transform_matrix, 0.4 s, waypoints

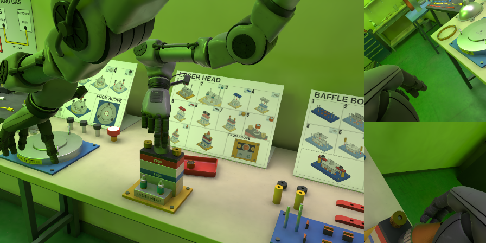R 442 -326 176, 2 0 -100, -44 90 0, 56, tips 15 11 124, 24 83 126, 5 83 125, -11 40 66, -27 38 60. L 630 -54 203, 0 0 -100, -100 0 0, 96, tips 15 12 123, 26 -105 124, 5 -106 125, -16 -106 122, -40 -102 103. Base. Camera 33 433 578, 39 -84 -38, -90 -43 4
right matrix: -0.898 -0.441 0.017 0.442 -0.441 0.898 0.003 -0.326 -0.017 -0.005 -1.000 0.176; gripper: 0.056; thumb: 0.015 0.011 0.124; index: 0.024 0.083 0.126; middle: 0.005 0.083 0.125; ring: -0.011 0.040 0.066; little: -0.027 0.038 0.060
left matrix: 0.000 -1.000 0.001 0.630 -1.000 0.000 0.001 -0.054 -0.001 -0.001 -1.000 0.203; gripper: 0.096; thumb: 0.015 0.012 0.123; index: 0.026 -0.105 0.124; middle: 0.005 -0.106 0.125; ring: -0.016 -0.106 0.122; little: -0.040 -0.102 0.103
base: 0.000 0.000 0.000

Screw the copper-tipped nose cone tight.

right matrix: -0.612 -0.791 0.002 0.440 -0.791 0.612 0.005 -0.325 -0.005 0.001 -1.000 0.177; gripper: 0.041; thumb: 0.015 0.021 0.124; index: 0.023 0.075 0.126; middle: 0.005 0.074 0.125; ring: -0.012 0.041 0.066
left matrix: 0.000 -1.000 0.000 0.630 -1.000 0.000 0.000 -0.054 0.000 0.000 -1.000 0.203
